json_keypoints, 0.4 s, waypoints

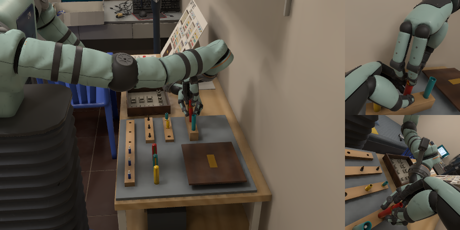R 550 -9 110, 0 0 -100, -46 89 -1, 7, tips 13 30 105, 20 50 106, 5 49 105. L 551 -5 67, 0 -82 -57, -100 1 0, 11, tips 13 -27 104, 20 -50 106, 5 -51 105. Base. Camera 391 -1082 661, 8 87 -48, 100 -9 0
{"right": {"points": [549.9, -8.5, 229.6, 556.5, -20.8, 109.6, 544.3, 2.8, 109.5], "thumb": [12.6, 30.4, 104.8], "index": [20.4, 49.5, 105.7], "middle": [5.2, 49.5, 105.5]}, "left": {"points": [551.8, 93.6, 136.1, 536.0, -4.5, 67.1, 566.7, -4.7, 67.2], "thumb": [13.1, -26.8, 104.1], "index": [20.0, -49.6, 105.6], "middle": [5.5, -50.7, 105.2]}, "base": [0.0, 0.0, 0.000]}

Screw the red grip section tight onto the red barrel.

{"right": {"points": [550.3, -8.9, 228.9, 548.5, -19.8, 109.0, 552.8, -0.3, 108.8], "thumb": [13.5, 41.9, 100.3], "index": [19.1, 42.9, 103.4], "middle": [5.2, 44.8, 103.0]}, "left": {"points": [551.9, 93.1, 136.0, 541.4, -5.1, 67.0, 561.4, -5.2, 67.0], "thumb": [13.1, -31.2, 103.4], "index": [19.5, -44.8, 104.8], "middle": [5.2, -46.6, 104.3]}}
